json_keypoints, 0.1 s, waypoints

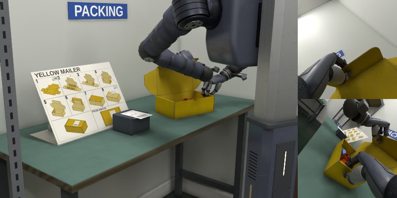R 546 -185 70, 13 38 -91, -11 92 37, 4, tips 14 37 123, 24 55 125, 5 57 125, -10 42 56, -22 42 51. L 600 -35 252, 92 14 -36, -35 -5 -93, 0, tips 15 -40 123, 22 -51 125, 6 -51 126, -10 -44 56, -22 -42 51. Base. Camera -951 845 486, 88 -41 -23, -42 -91 0
{"right": {"points": [529.6, -231.1, 179.8, 546.8, -195.9, 65.8, 544.3, -174.1, 74.6], "thumb": [14.5, 37.1, 123.4], "index": [24.0, 54.7, 125.1], "middle": [5.5, 56.8, 125.3], "ring": [-9.8, 42.1, 56.3], "little": [-21.9, 41.8, 51.2]}, "left": {"points": [489.2, -52.6, 294.7, 596.5, -35.9, 242.7, 603.5, -34.9, 261.4], "thumb": [15.0, -40.0, 123.1], "index": [22.1, -51.4, 124.5], "middle": [6.0, -51.0, 125.7], "ring": [-10.3, -43.6, 55.8], "little": [-22.4, -42.1, 50.9]}, "base": [0.0, 0.0, 0.000]}

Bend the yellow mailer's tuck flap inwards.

{"right": {"points": [530.1, -231.3, 175.7, 546.8, -194.2, 62.4, 544.5, -175.8, 69.8], "thumb": [20.9, 76.9, 100.4], "index": [18.6, 33.8, 114.6], "middle": [4.9, 34.7, 112.3], "ring": [-9.9, 41.5, 56.5], "little": [-21.2, 40.9, 51.9]}, "left": {"points": [481.4, -55.0, 269.6, 591.8, -37.8, 224.5, 597.6, -36.9, 243.6], "thumb": [21.0, -78.0, 100.1], "index": [18.5, -33.6, 114.4], "middle": [4.0, -27.0, 108.7], "ring": [-10.3, -43.2, 55.8], "little": [-21.7, -41.3, 50.9]}}
